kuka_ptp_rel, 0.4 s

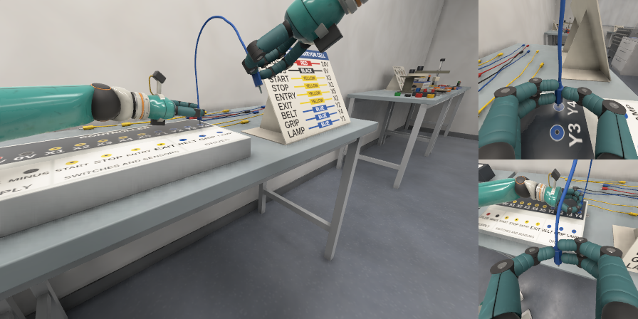R joints 95 66 -66 111 80 -38 105, 573 -23 987, 43 67 -60, 84 -54 0, 5, tips 0 -13 130, 12 7 130, -12 11 131. L joints 70 37 -31 54 121 -31 17, 774 113 886, 66 -73 -19, -74 -67 0, 5, tips 0 13 130, 12 -7 130, -12 -11 132. Torso joints 418. Base. Head 0 23. Camera 193 0 985, 92 0 -39, 0 -100 0

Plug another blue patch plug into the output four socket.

R: PTP_REL {A1 0.01, A2 -0.04, A3 -0.01, A4 -0.07, A5 0.04, A6 0.00, A7 -0.05}
R: GRIP(0.0)
L: PTP_REL {A1 -0.13, A2 -0.10, A3 -0.41, A4 -0.52, A5 -0.34, A6 -0.23, A7 0.42}
L: GRIP(0.0)
